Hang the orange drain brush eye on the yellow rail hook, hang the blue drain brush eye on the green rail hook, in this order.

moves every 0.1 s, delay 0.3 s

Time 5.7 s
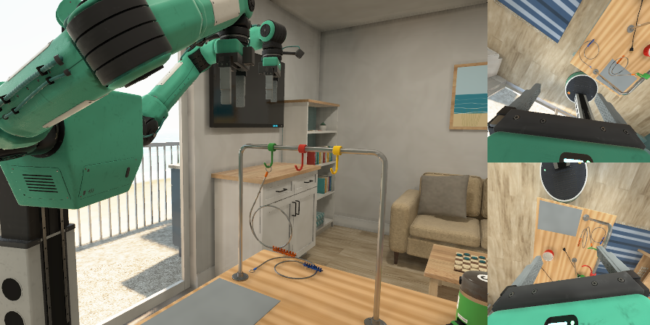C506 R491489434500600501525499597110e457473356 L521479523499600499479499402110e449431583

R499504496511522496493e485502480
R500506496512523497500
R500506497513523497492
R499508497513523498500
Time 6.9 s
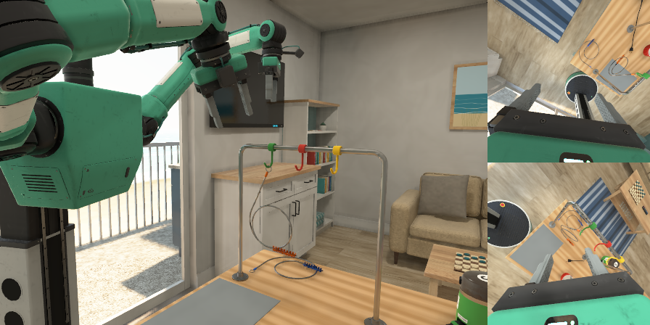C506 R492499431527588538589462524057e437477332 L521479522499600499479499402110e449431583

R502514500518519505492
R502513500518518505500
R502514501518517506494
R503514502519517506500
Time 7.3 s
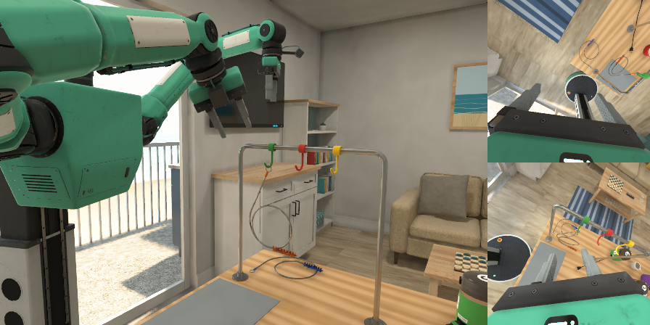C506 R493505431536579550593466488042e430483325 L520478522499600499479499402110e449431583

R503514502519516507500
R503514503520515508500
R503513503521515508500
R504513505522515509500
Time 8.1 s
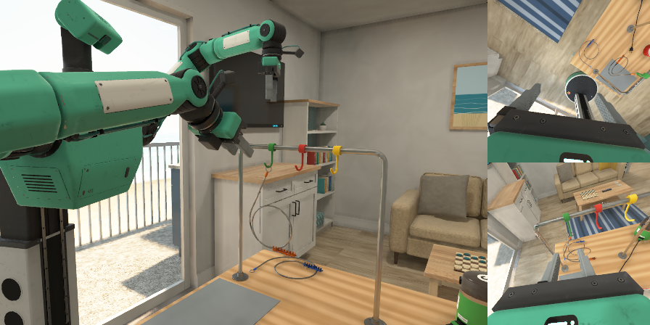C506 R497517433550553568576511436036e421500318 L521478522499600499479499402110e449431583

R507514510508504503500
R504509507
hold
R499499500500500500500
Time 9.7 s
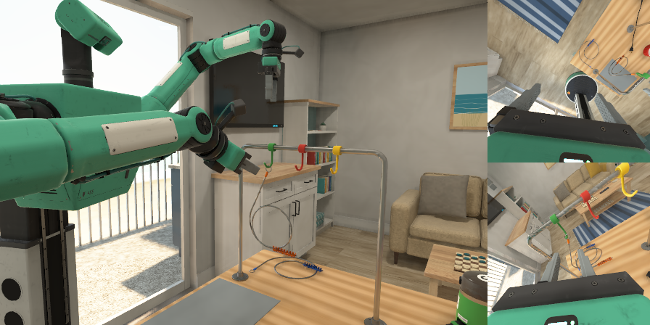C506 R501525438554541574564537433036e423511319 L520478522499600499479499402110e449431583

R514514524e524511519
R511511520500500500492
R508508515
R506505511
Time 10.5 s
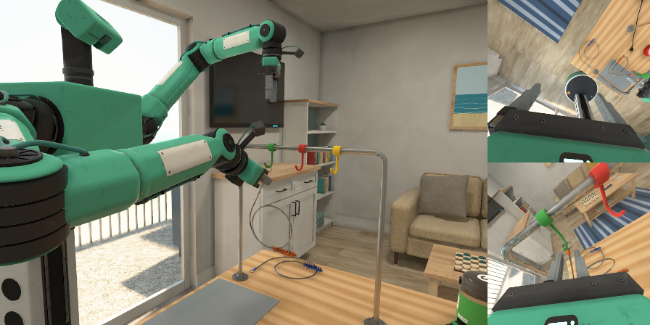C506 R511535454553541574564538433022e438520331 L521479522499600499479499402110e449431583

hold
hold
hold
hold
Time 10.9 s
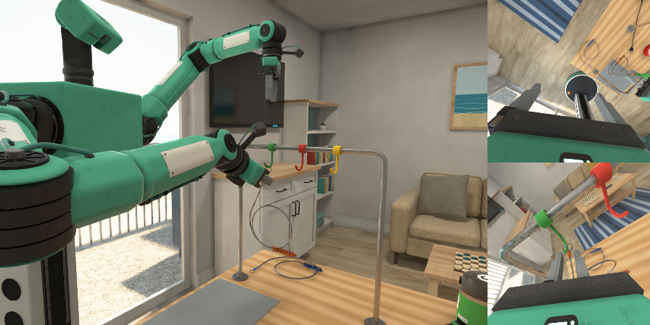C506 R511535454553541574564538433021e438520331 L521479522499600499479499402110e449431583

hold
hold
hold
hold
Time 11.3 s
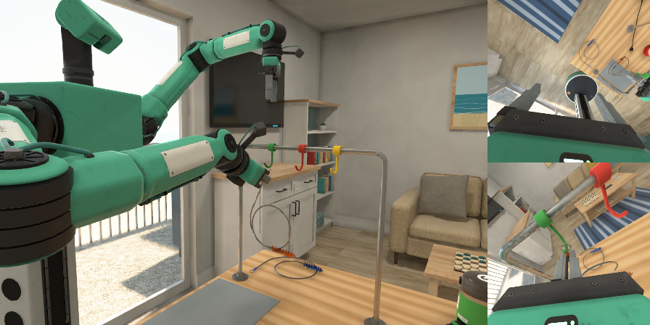C506 R511535454553541574564538433005e438520331 L521479522499600499479499402110e449431583

R498498497497500501500
R497496494494500503500
R496496492492500506500
R495496492490500508500
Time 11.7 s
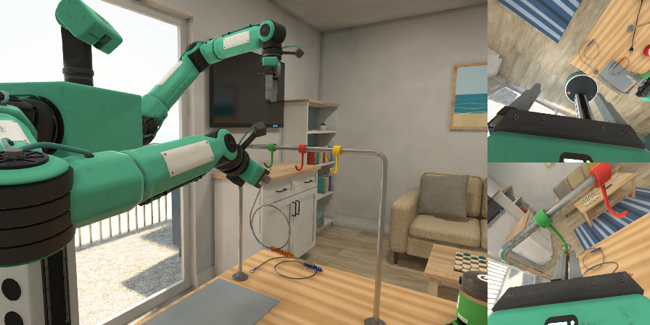C506 R511535454553541574564538433005e438520331 L521479522499600499479499402110e449431583

R494497493488500509500e508471502
R493496493487500509500
R492494492489500508500
R491491491491500506500
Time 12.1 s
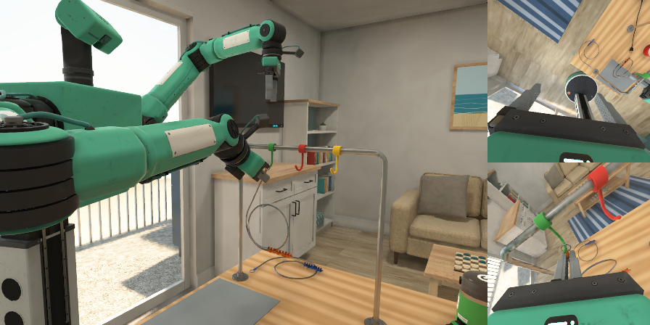C506 R510534451549555568560535428005e440513331 L521478522499600499479499402110e449431583

R490487487493500504500
R491484484495500503500
R502485479
R515488473499500501500
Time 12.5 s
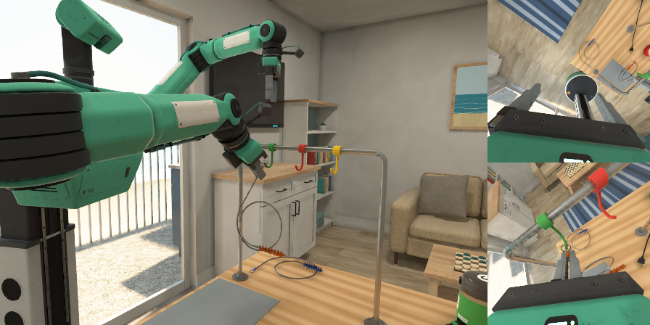C506 R507531447542570558557530423005e442502332 L521479522499600499479499402110e449431583

R528493470
R537498470
R540501470
R539501470e505503504 Le501500498
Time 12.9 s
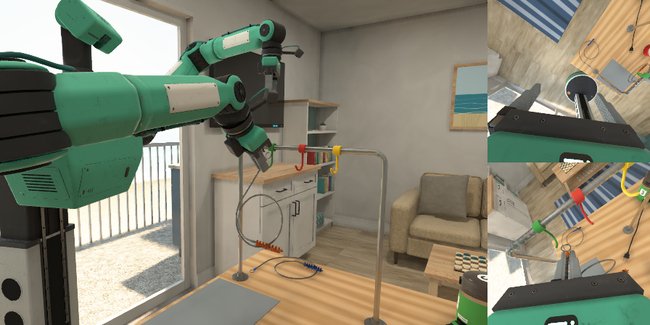C506 R510526437540573556556529422005e438498329 L520478522499600499479499402110e449431583

R536500472
R532499475
R525499481
R517500487
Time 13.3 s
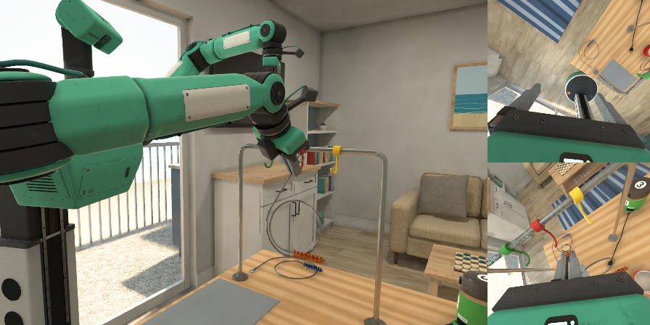C506 R528526424540573556556529423005e439500329 L521479522499600499479499402110e449431583

R507500494
hold
hold
hold
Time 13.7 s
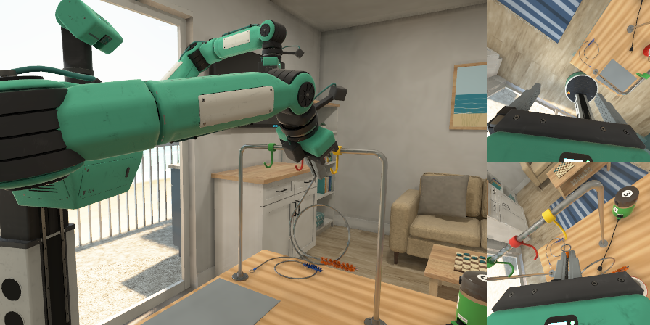C506 R538527417540573556556529422005e441502331 L521479522499600499479499402110e449430583

R499499500
hold
R502502505
R506506510
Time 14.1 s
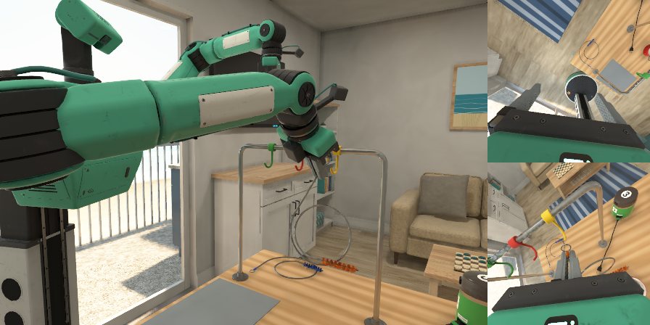C506 R538527417540573556556529422005e441502331 L520478522499600499479499402110e449430583

R507508512501500499500
R506508510503500498500
R505507508505500497500
R504506507506500496500
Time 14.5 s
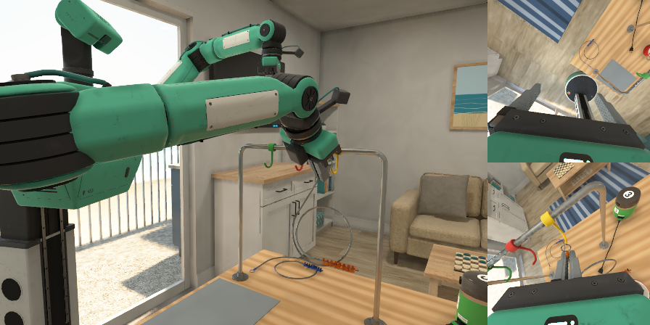C506 R540528420540572556556529423005e443502333 L521478522499600499479499402110e449430583

R504506507506500495500
R504506508506500495500
R504504508509500494500
R504502508511500492500
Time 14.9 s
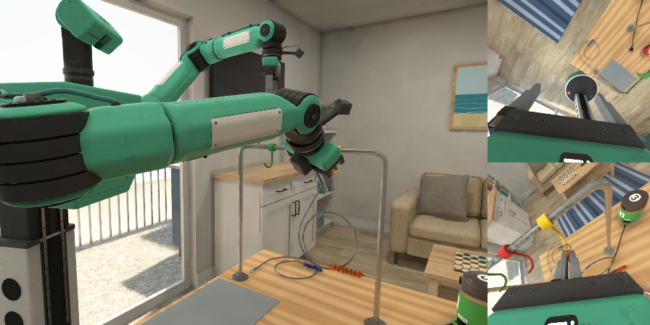C506 R542532423543566561558532425005e444507334 L521479522499600499479499402110e449430583

R504501507512500491500
R504500507513500491500
R502500505510500493500
R501500503506500495500
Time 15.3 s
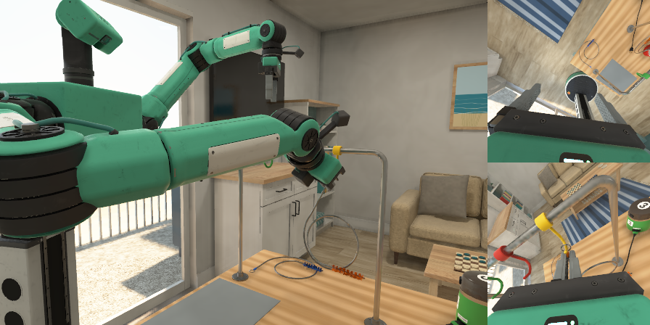C506 R545534427549553569561536429005e443514334 L521479522499600499479499402110e449430583

R500498501503500497500
R499499501
hold
hold
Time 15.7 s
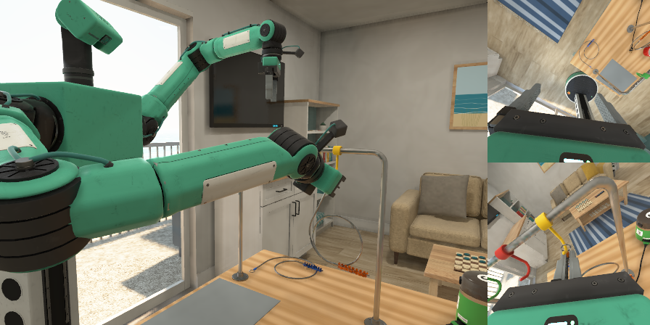C506 R546534429553539575565539434005e441523334 L521479522499600499479499402110e449430583

hold
R499499500500500500524
hold
hold
hold
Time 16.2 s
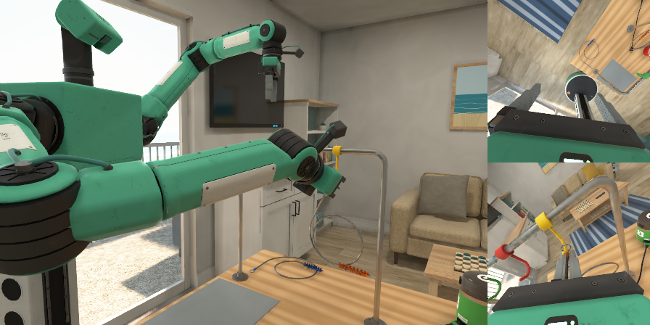C506 R546534429554538575565539434005e441524334 L521479522499600499479499402110e449430583

R498499499
R495497495
R491493489
R486489482
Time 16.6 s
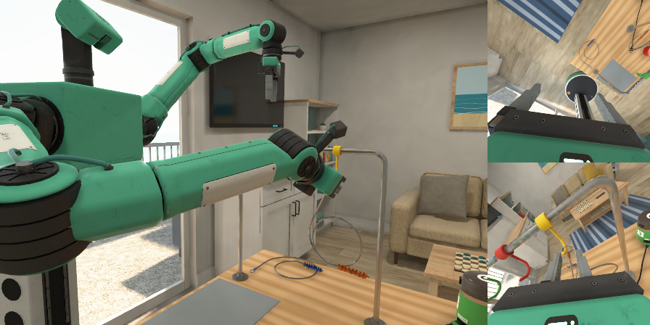C506 R546534429554538575565539434029e441524334 L521479522499600499479499402110e449430583

R482487477
R483489479
R487491484
R492494491
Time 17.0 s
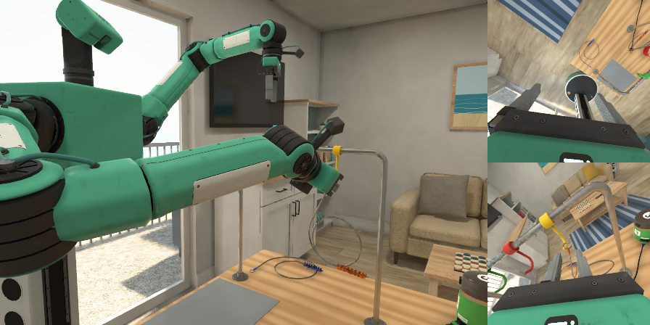C506 R543532425554539575564539434029e437523331 L521479522499600499479499402110e449430583

hold
hold
hold
R491506501496498500500
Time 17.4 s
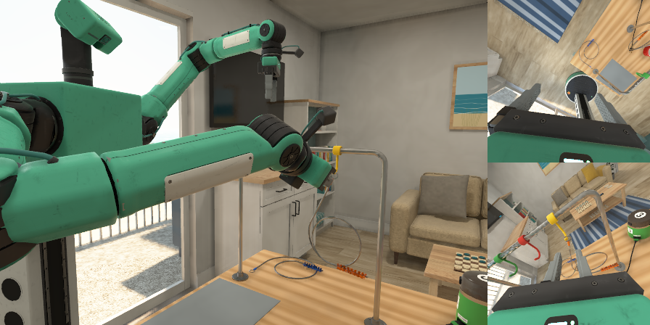C506 R538528417554538575565539434029e431521326 L520478522499600499479499402110e449430583

R483514502492496499500
R474524503488492499500e494496495
R467533504485490499497
R461541505482488499500
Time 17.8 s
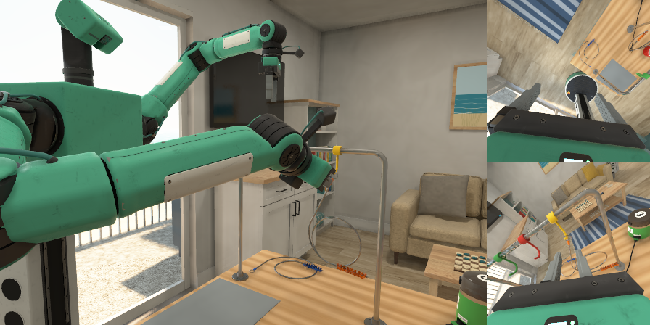C506 R537529418553540575565537434029e430521326 L521479522499600499479499402110e449430583

R459546506481486499500
R460547507482485499500
R461549507483485500500
R464550509484485500500
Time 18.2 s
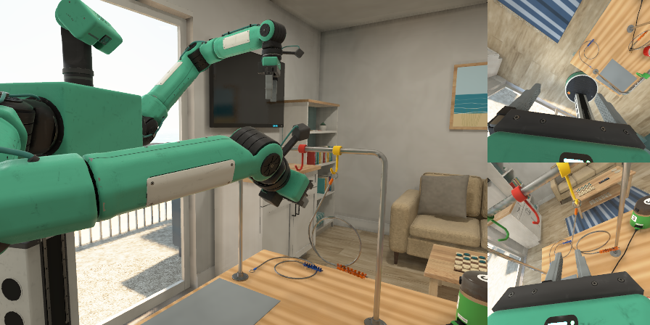C506 R524543419543555571575522437026e426520323 L521478522499600499479499402110e449431583

R468550511484483501497e509507507
R474547515484482501500e518504512
R479546519485483501500
R488546526487485501500
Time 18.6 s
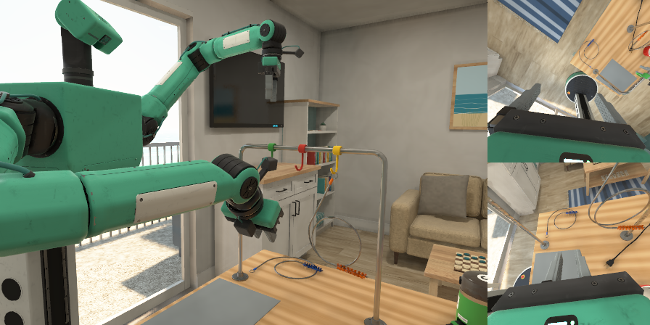C506 R507565422529572563588507452026e425523322 L521478522499600499479499402110e449431583

R498542532491489502500
R510533538495494501500
R518525541
R523515539
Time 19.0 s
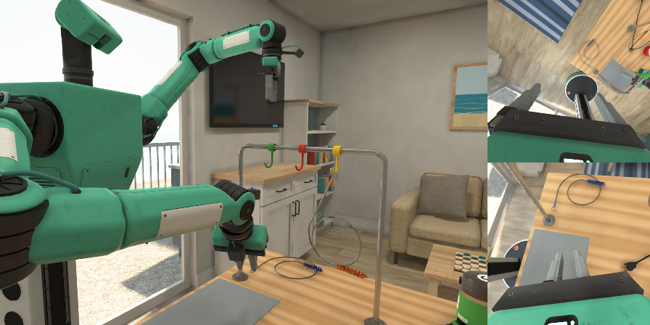C506 R499585431513584552597500475023e434527330 L521479522499600499479499402110e449430583

R523507535
R523504534
R523504534
R524504534
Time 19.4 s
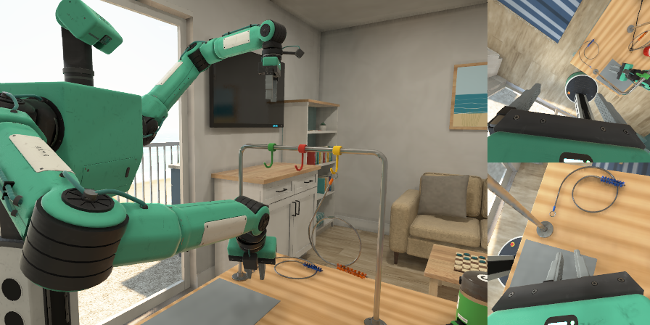C506 R507597449509587549598500481023e450534349 L521479522499600499479499402110e449430583

R523505534
R521505533
R518504534e515503538
R508503534e512501533
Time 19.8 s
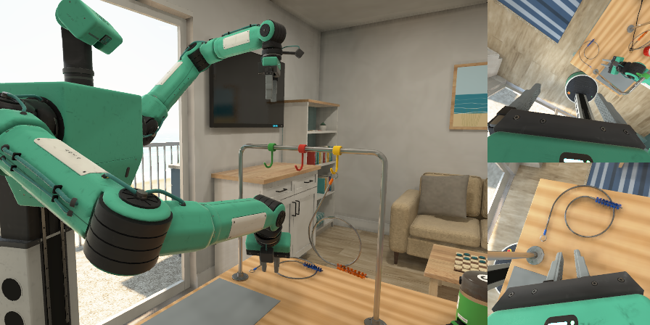C506 R517600462509587549598500480023e457536361 L521479522499600499479499402110e449430583

R497503532e508502527
R491502524e504504518
R489501516e502503510
R492500508
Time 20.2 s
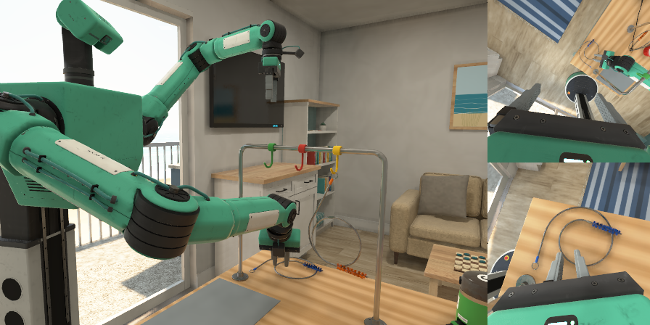C506 R524602477509587549598500480023e464538376 L521479523499600499479499402110e449430583

hold
hold
hold
hold
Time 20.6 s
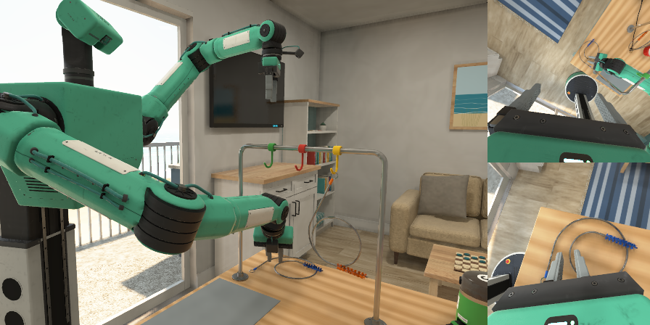C506 R521603486510587549598500480023e465538381 L521479523499600499479499402110e449430583

hold
R498498498
hold
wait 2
R499500500
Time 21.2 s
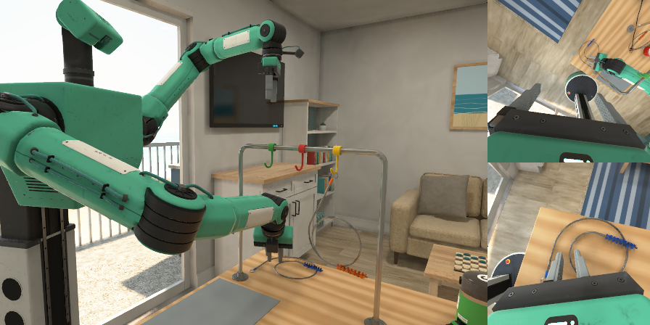C506 R521603485510587549598500480023e465538381 L521479523499600499479499402110e449430583

R499503500501500500500
R499505499
R499505498
R499504499
R499504499
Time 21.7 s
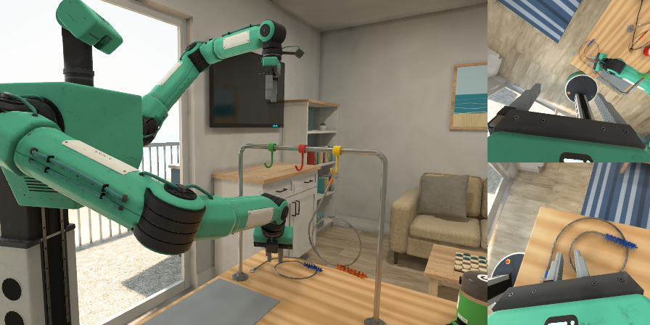C506 R521604485510587549598500480023e465539381 L521479523499600499479499402110e449430583

R499505500
R499505500
R498505499
R499505499
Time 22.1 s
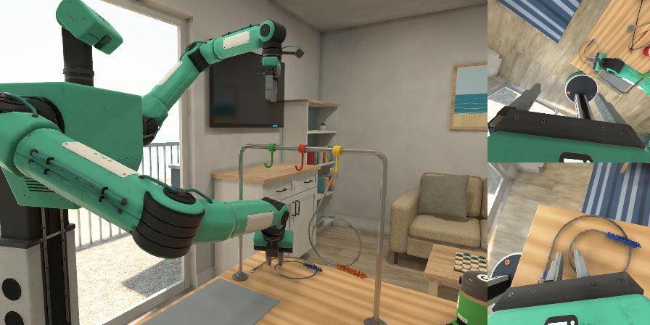C506 R521606485510586549598500480023e464540381 L521479523499600499479499402110e449430583

R499506499
R499499499
hold
hold
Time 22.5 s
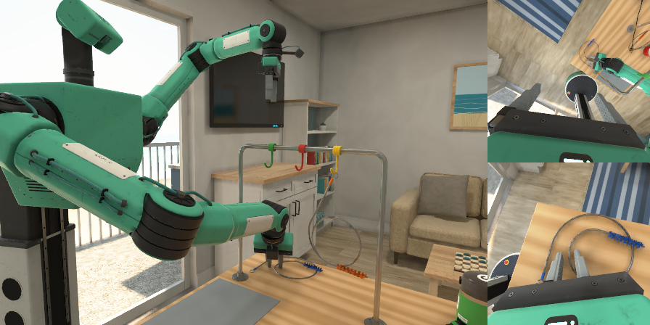C506 R521608485510586550598500480023e464541382 L520478523499600499479499402110e449430583

hold
hold
hold
R499499499500500500478
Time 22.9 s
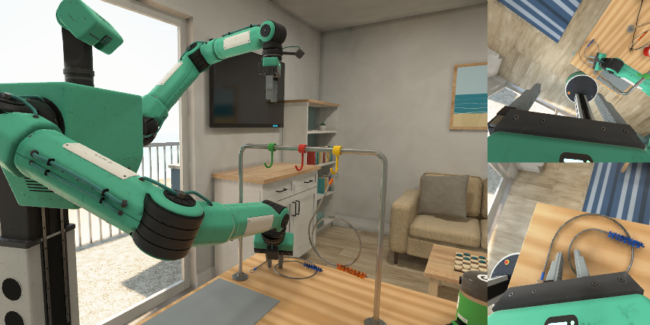C506 R521608485510586549598500480023e464541382 L521479523499600499479499402110e449431583

hold
hold
hold
hold
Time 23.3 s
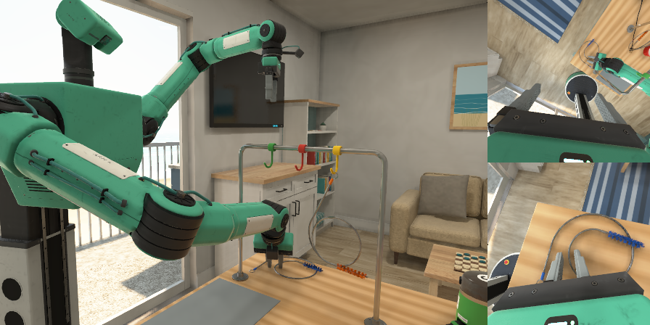C506 R521608485510586549598500480015e464541382 L521479523499600499479499402110e449430583

hold
R505497492
R510495483
R509494473
R503495468
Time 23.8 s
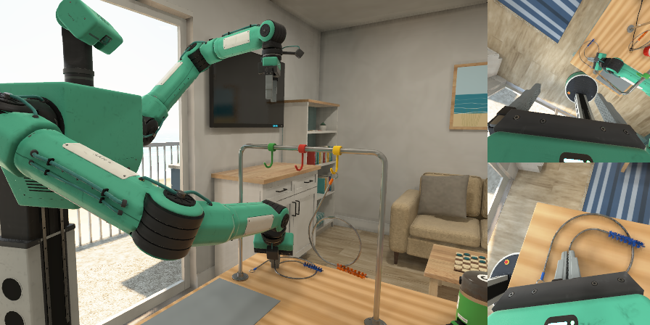C506 R521608485510586549598500480002e464541382 L521479523499600499479499402110e449431583

R491496464
R479498463
R472499462
R471499462
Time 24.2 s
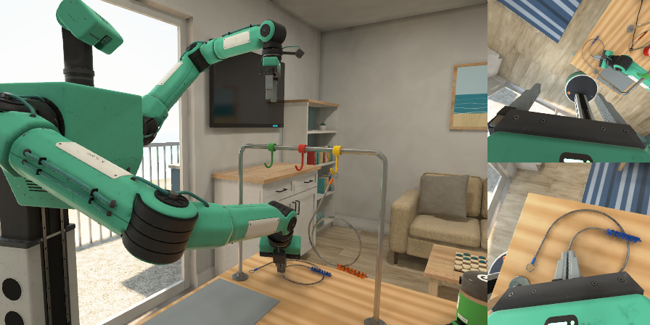C506 R524606473510586549598500480002e463540375 L521479522499600499479499402110e449430583

R472499461
R472499462
R472499462
R472499462
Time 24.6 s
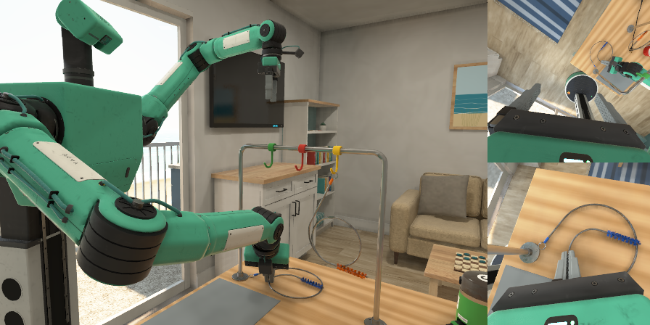C506 R513606457510586549598500480002e454539358 L520478522499600499479499402110e449431583

R472499461
R472500462e471492469
R474501464e472491472
R476501468
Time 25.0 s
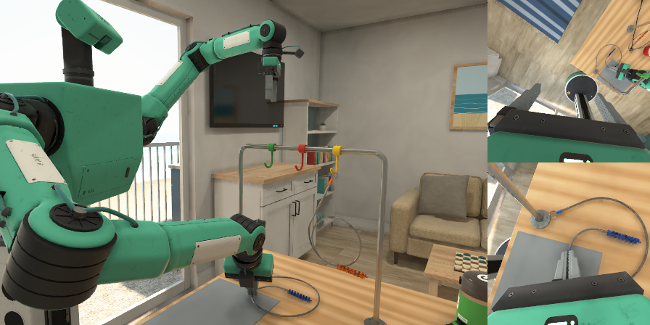C506 R500606438510586549598500480002e439537338 L521479522499600499479499402110e449431583

R481502475
R486502482
R493501491
R497500497
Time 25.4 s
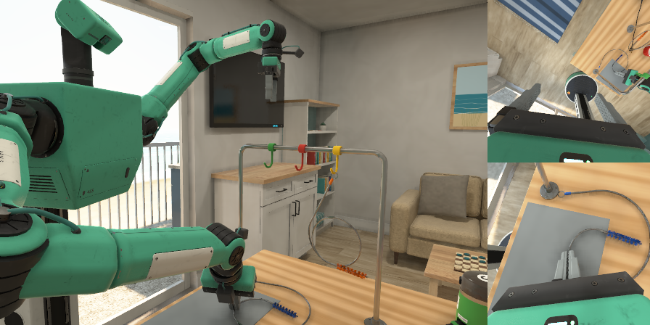C506 R491606426510586549598500480002e430534329 L521478522499600499479499402110e449431583

hold
hold
hold
hold
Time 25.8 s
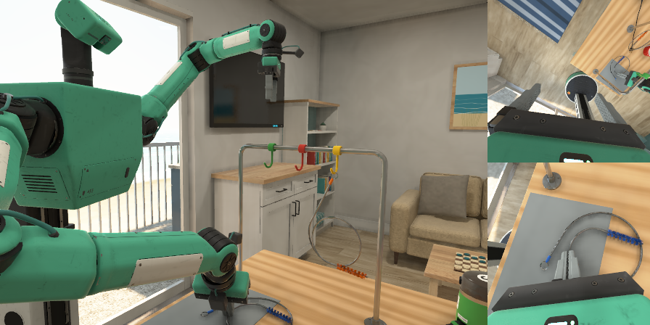C506 R488607422510586550598501480002e425533326 L521478522499600499479499402110e449431583

R500499501
hold
R499499501
hold
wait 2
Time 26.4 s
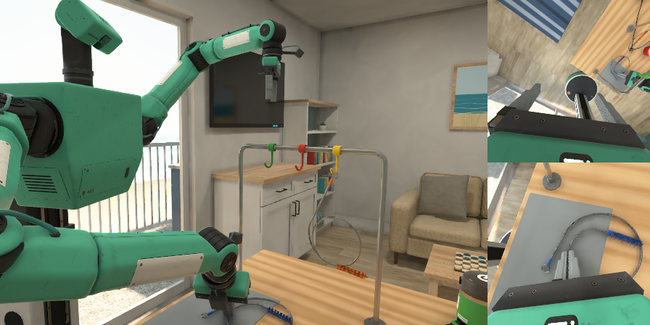C506 R488607422510586549598501480002e425534326 L521479522499600499479499402110e449431583

hold
hold
R499499500500500500522
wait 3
R499493498
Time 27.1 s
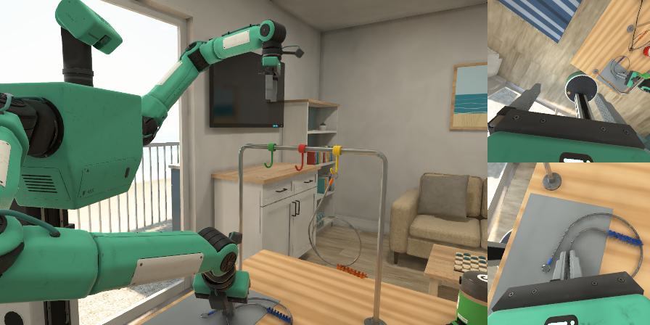C506 R488607422510586549598501480017e425534326 L521479522499600499479499402110e449431583

R499481495
R497470492499497498500
R495464491497493496500
R495468492495487493500
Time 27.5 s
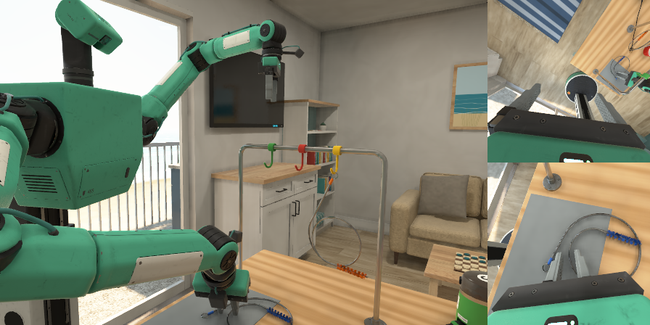C506 R488605422510586549598501480024e425533326 L521479522499600499479499402110e449431583

R494480495494480491500
R494490498493477490503e506489501
R495493500492476490500
R495494500492476490500
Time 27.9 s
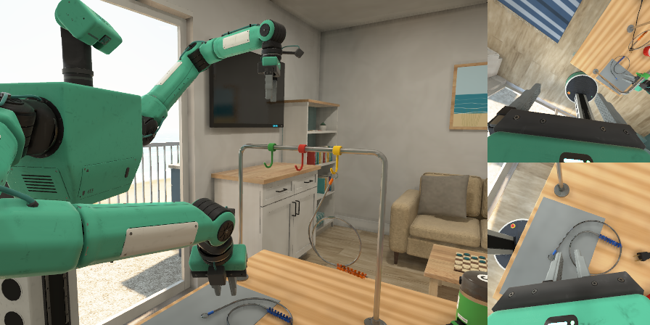C506 R487592418510588546600492495024e423526322 L520478522499600499479499402110e449431583

R494495500492476491500
R494495501492476492500
R495495502493476492500
R496496502493475492500
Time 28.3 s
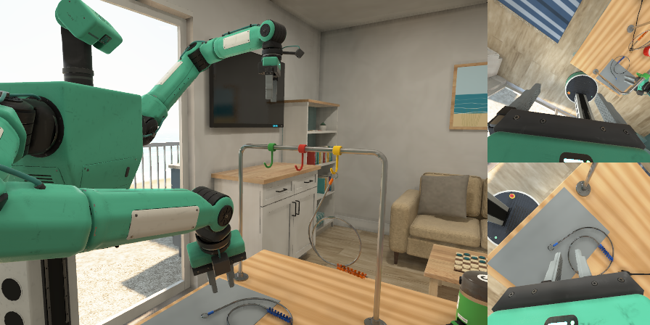C506 R485589418508592539593479531027e425522322 L521479522499600499479499402110e449430583

R496498502493475493500
R495498502493475493500e512493507
R495499503493475494500e512492506
R496499503493475494500e512494507
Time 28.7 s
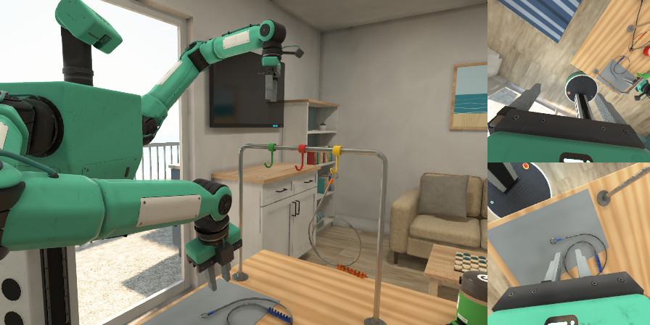C506 R483587418506595532572474565027e428520324 L521479522499600499479499402110e449430583

R496501503493475495500e512495507
R496502503493475495503
R497502503494475496500
R496503503494475496500
